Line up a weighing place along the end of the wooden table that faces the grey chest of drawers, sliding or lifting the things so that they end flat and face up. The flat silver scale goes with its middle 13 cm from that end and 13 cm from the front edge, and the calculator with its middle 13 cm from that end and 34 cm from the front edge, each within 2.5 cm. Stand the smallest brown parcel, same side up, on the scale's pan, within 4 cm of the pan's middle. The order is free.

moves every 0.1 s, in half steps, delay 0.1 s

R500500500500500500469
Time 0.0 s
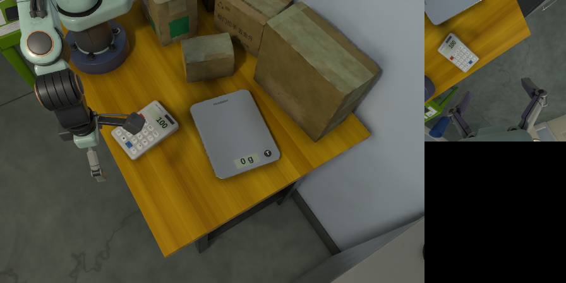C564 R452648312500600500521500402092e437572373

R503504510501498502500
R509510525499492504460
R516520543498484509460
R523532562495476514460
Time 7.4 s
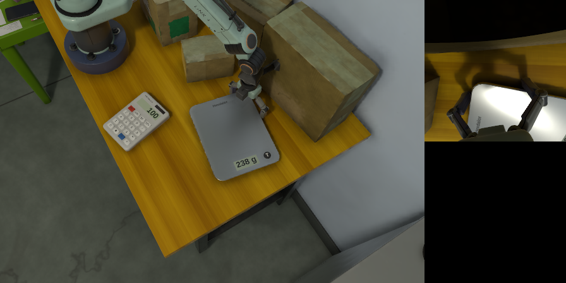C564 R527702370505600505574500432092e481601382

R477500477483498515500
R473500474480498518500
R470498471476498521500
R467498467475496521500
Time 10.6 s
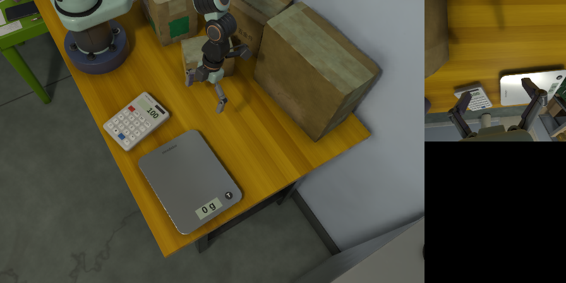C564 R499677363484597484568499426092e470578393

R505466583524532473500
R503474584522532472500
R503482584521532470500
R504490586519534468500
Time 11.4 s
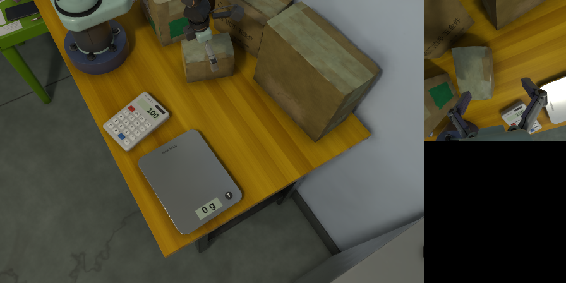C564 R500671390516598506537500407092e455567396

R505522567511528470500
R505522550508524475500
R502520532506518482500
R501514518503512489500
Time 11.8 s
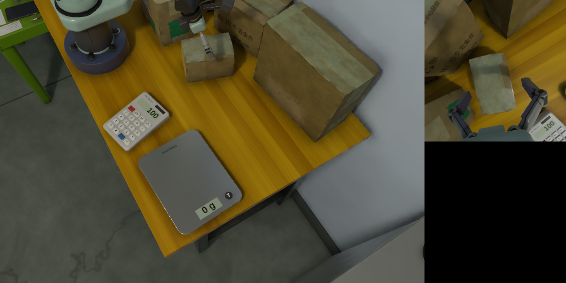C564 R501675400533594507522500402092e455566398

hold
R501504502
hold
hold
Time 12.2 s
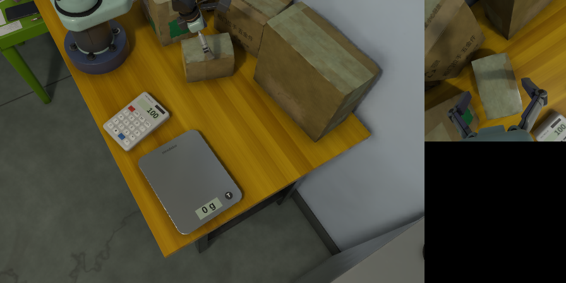C564 R501676402537593507518500402092e456567398

hold
R501514498499498498500
R501528498
R501542498
R504546499
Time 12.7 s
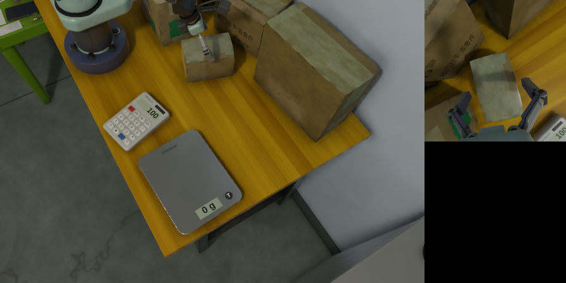C564 R501679401537593507519500402092e458568397

R504544499
R504538501
R502526501
hold
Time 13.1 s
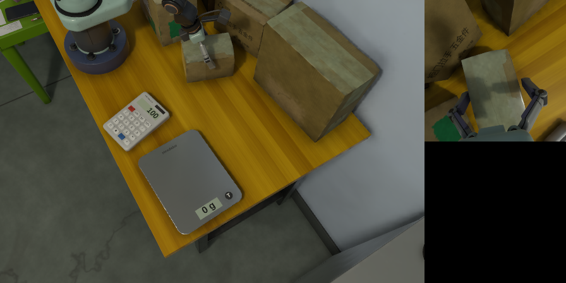C564 R502686401537593507519500402092e464574393

R500506500
R500502500500500500486
hold
hold
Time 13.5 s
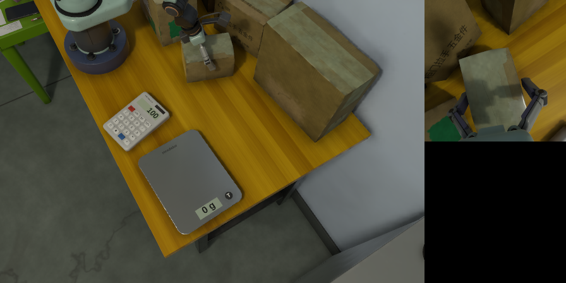C564 R502687401537593507519500402091e466575393

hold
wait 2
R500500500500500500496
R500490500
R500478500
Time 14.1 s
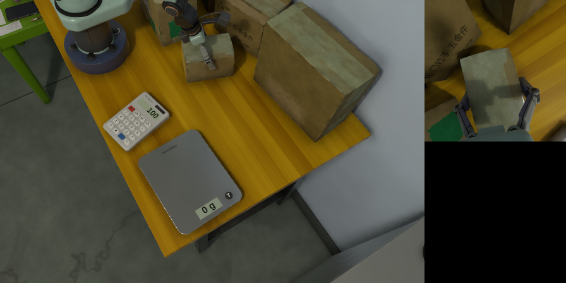C564 R502687401537593507519500402081e466575393

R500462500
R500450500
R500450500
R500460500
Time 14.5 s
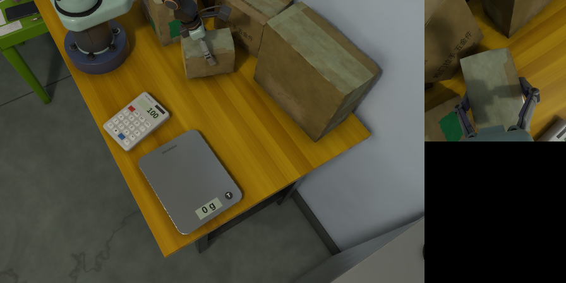C564 R502681401537593507519500402081e462571395

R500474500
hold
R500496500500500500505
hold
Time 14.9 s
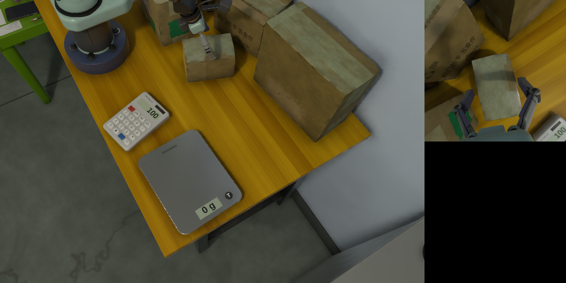C564 R502677402537593507519500402082e457568397

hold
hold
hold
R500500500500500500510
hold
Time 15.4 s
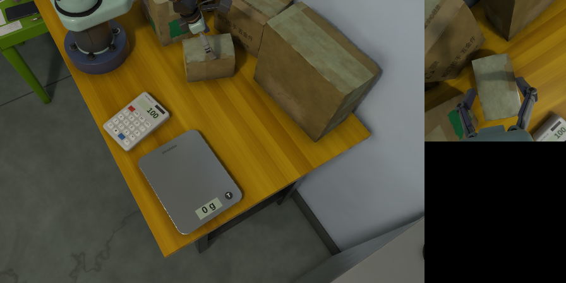C564 R502677402537593507519500402077e457568397

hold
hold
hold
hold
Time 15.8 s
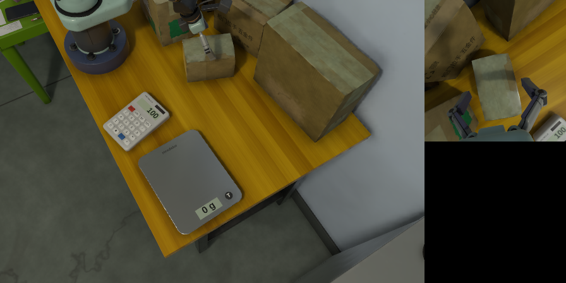C564 R502677402537593507519500402091e457568397

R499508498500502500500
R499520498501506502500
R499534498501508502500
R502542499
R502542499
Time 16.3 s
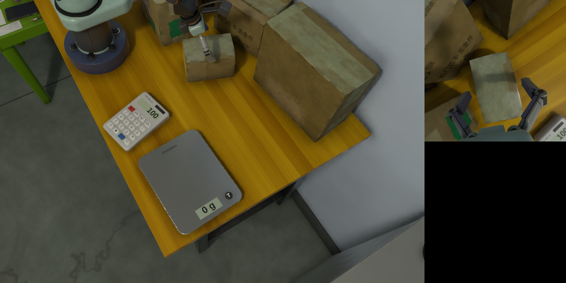C564 R502679401537593506517500401091e459569396

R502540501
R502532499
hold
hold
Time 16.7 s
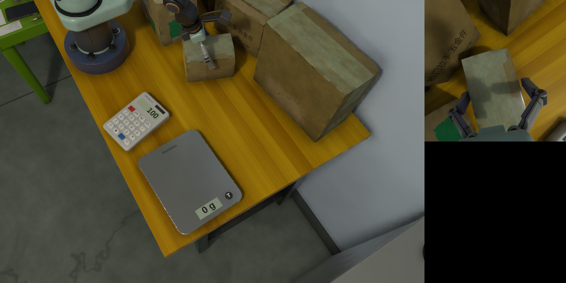C564 R502686401537593506515500401091e466575393

hold
R500500500500500500486
hold
hold
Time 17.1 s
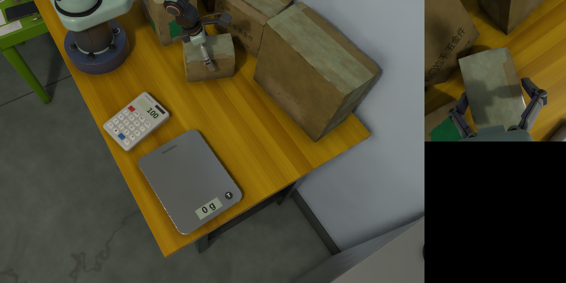C564 R502687401537593506515500401091e466575393

hold
hold
hold
R500496500
R500486500
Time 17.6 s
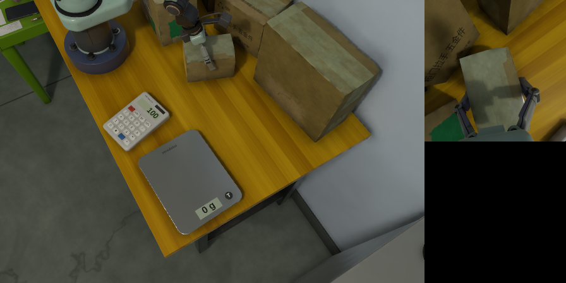C564 R502687401537593506515500401081e466575393

R500470500
R500454500
R500450500
R500454500
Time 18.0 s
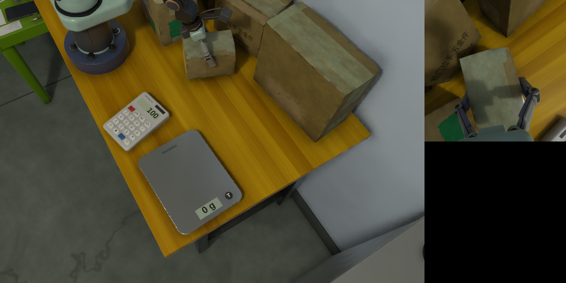C564 R502681401537593506515500401081e461571396

R500466500
hold
hold
hold
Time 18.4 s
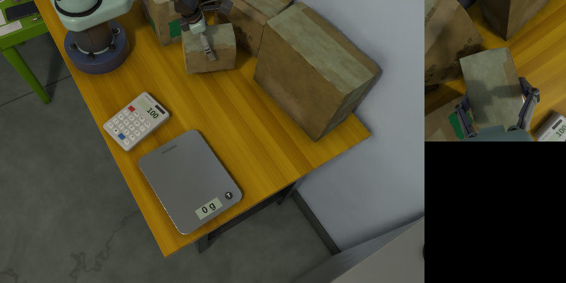C564 R502677401537593506515500401081e457568398

hold
R498494484
R495488464500498500500
R489482433
R484478409500496500500
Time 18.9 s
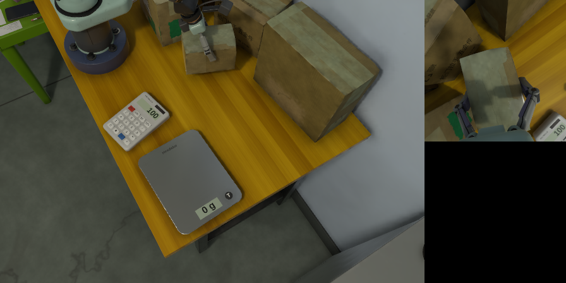C564 R502676399537593506515500401081e456568397

R480480385500494500500
R479482371500494500500
R477490363498492501500
R476494362498492501500
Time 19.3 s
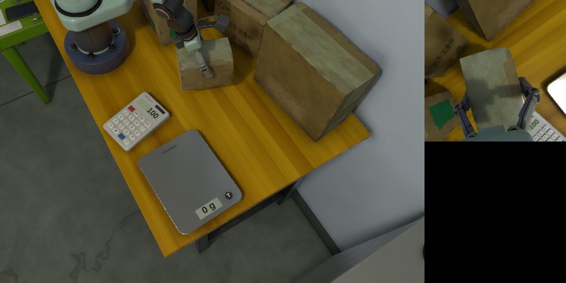C564 R499673383537593507518501402081e451567391

R476500360498492499500
R474506360499492498500
R474510360500492500500
R474514360500492500500
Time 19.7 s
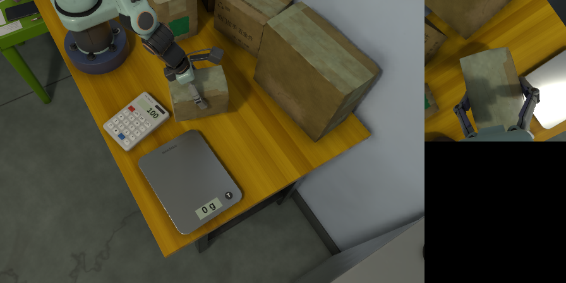C564 R496673361536593508523500403081e449571382

R476516362498492501500
R475520366498492501500
R479522379500492500500
R481522397500492500500
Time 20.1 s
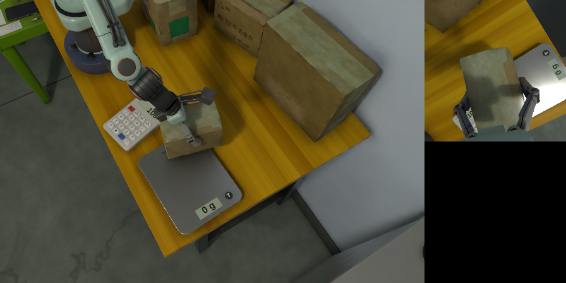C564 R492675338536593510527500404081e448579370

R486522421500494500500
R489522441498494501500
R495522464
R497520480
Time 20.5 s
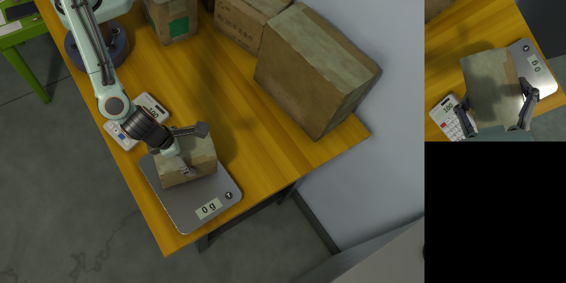C564 R489680323535593512532500405081e447589360

R500516492
R499512498500500500511
hold
hold
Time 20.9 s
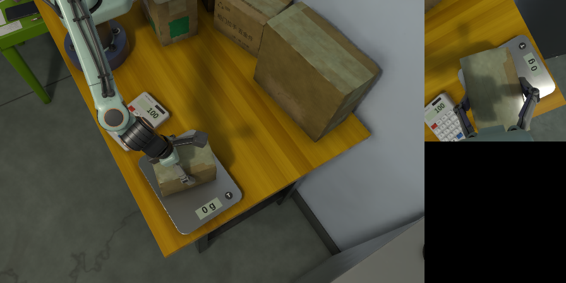C564 R488682321535593512532500405081e447591359

hold
R500500500
hold
hold
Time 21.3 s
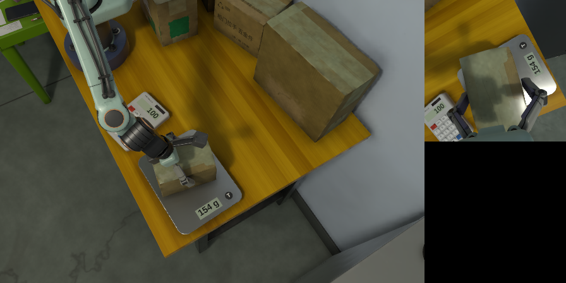C564 R488682322535593512532500405092e447591359

R498482499
R496464499
R491446504498494507500
R487438514494486516500
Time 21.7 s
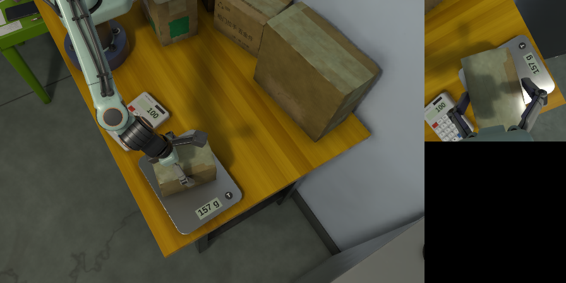C564 R488679321535593512532500405092e446588360

R480442532488476526500
R470450551486470533500
R462466570482466536500
R459476579479466539469
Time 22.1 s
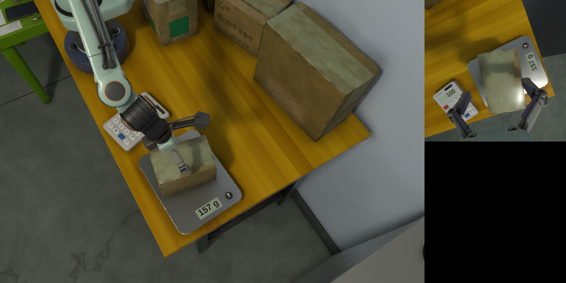C564 R485671325523597510542499409092e449582367

R456490584477464537500
R454500584475464538460
R452512585474464536460
R452522585472464534460
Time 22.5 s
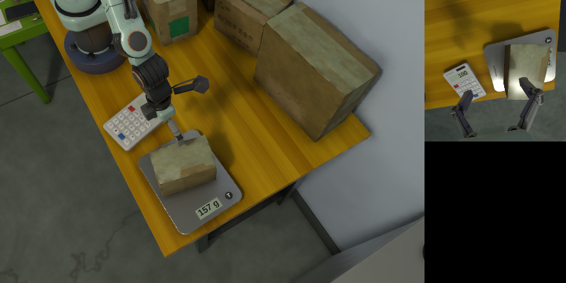C564 R478669340499600499561499421070e455571386

R451534583469464533460
R450544579467464531460
R451556575466464529472
R454564570466466528500
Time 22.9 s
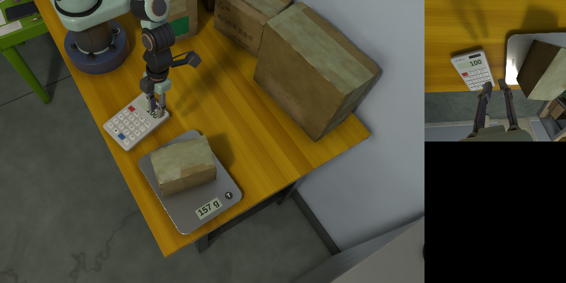C564 R471673352485597483574499432007e458569394

R461570558467468525500
R468568545470470520500
R479558530477476514500
R486544518484484510500
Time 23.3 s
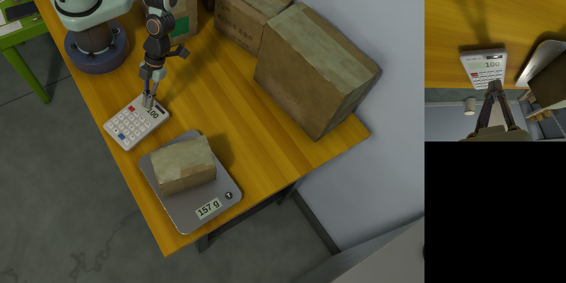C564 R464684362476589462585500447000e469575400

R494528510
R497514505497496503500
R501506502498498501500
hold
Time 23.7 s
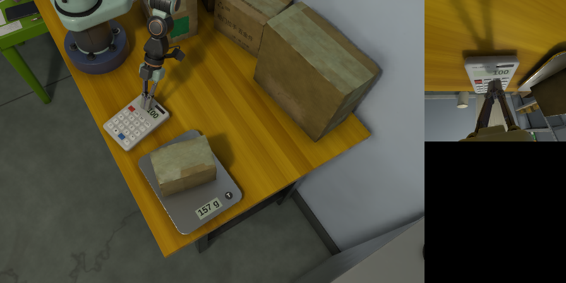C564 R463690364476585454589500454000e477582402

R500500500
hold
R500508500
R499522498
R500530500
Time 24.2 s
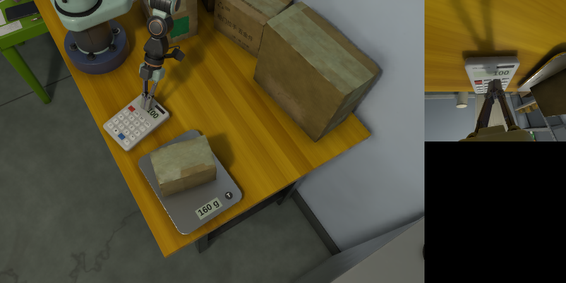C564 R463690364476585453589500454000e478583402

R498526501
R503516505
R512512513500496500500
R524510529502490499500
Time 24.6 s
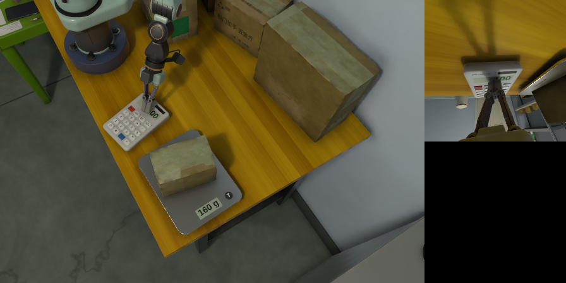C564 R463693364476585453589500454000e480585402

R539508546502484499500
R552506557502478499500
R562506564502472499500
R572504568502468501500
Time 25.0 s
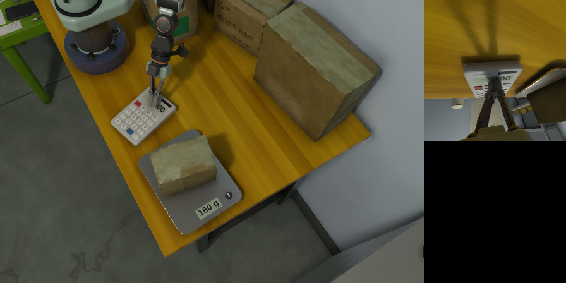C564 R468693370479584451592499460000e481585407

R580504568502464499500
R585506565502460499500
R589504557502456499500
R593504546502452499500
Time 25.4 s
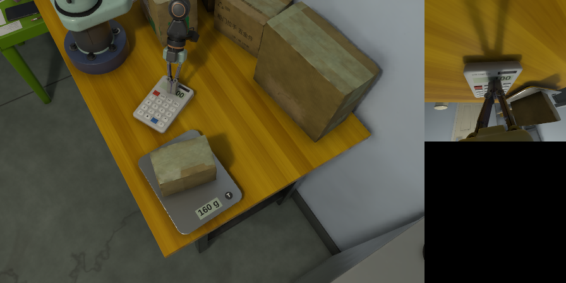C564 R479693380488585448597500477000e481585416

R594504533502450501500
R591504517500450500500
R589504501500450500500
R587506485500450500500
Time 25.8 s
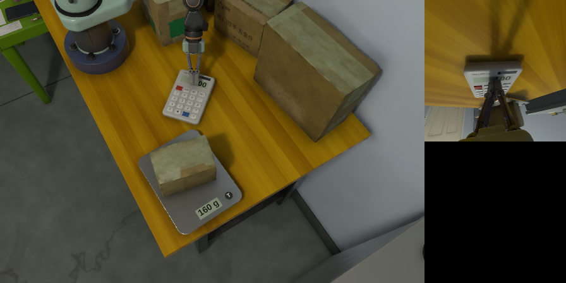C564 R496693386503585447600500507000e482586420

R585504469500448500500
R581504456500448500500
R578504444500450500500
R573504433500450500500
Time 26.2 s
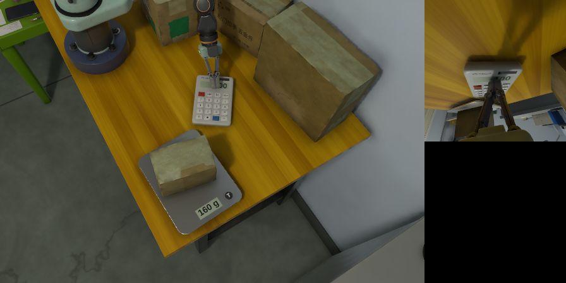C564 R509693381518585450594500534000e483587416

R570504426500452500500
R566504419500454500500
R562506413500456500500
R556506415500460500500
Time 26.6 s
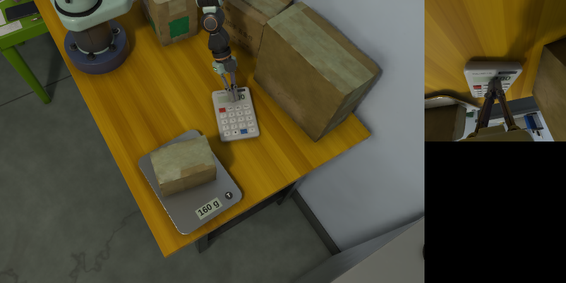C564 R519693371529585455584500554000e483589409

R549506419500464500500
R539506430500470500500
R530506442500476500500
R520506460498484501500
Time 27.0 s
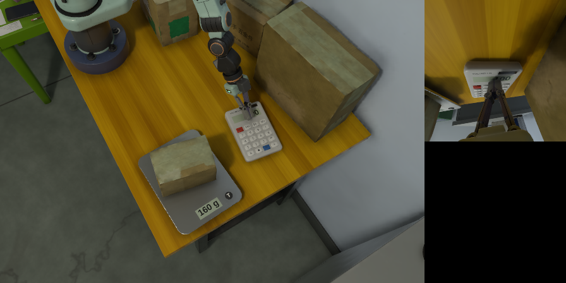C564 R528693357538585463570500571000e483592398

R510506477
hold
R501506496
hold
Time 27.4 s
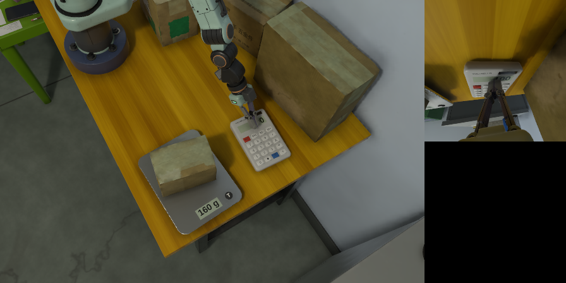C564 R530693353540584464566500575000e483593396

hold
R500486500
R498468501
R493440504
R486420508500500500540
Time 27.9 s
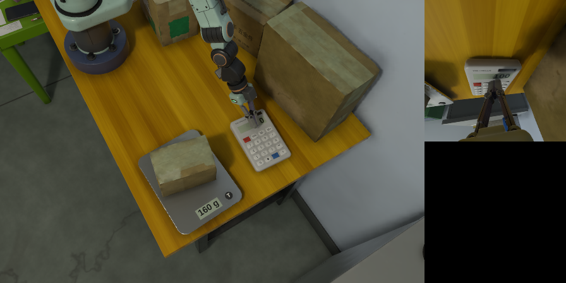C564 R530691353540585464566500575000e483592396

R475408515500500500540
R466406519500500500540
R464414520500500500540
R468430519500500500540
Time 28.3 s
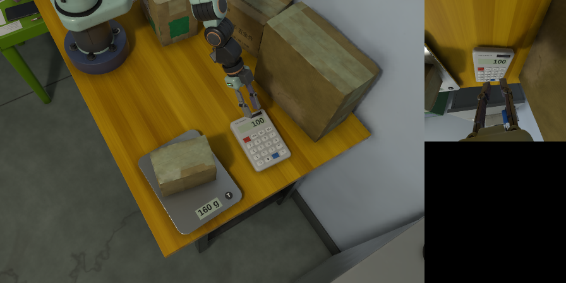C564 R526677356540584464566500575028e476582399

R481456513502500499540
R489478507500500500534
hold
hold
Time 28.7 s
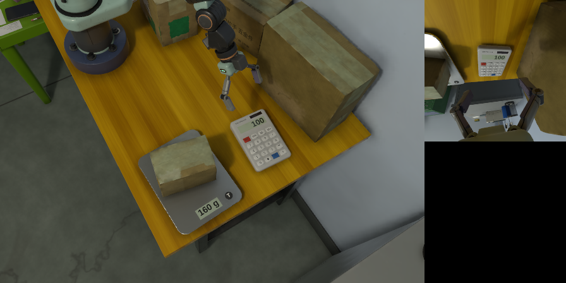C564 R522669358540585465566500575092e469574402

hold
hold
hold
hold
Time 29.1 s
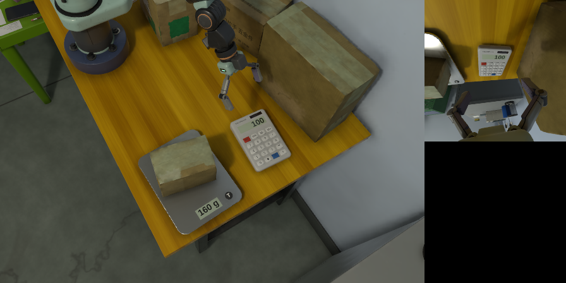C564 R522669358540584464566500575092e469574402

hold
hold
hold
hold
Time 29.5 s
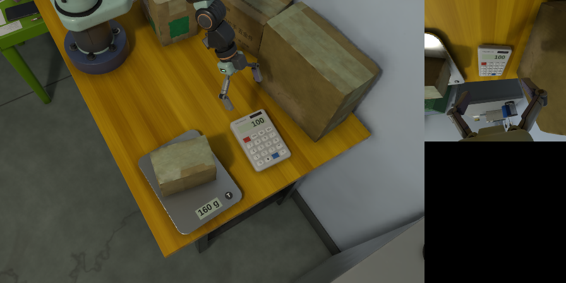C564 R522669358540584464566500575092e469574402

done
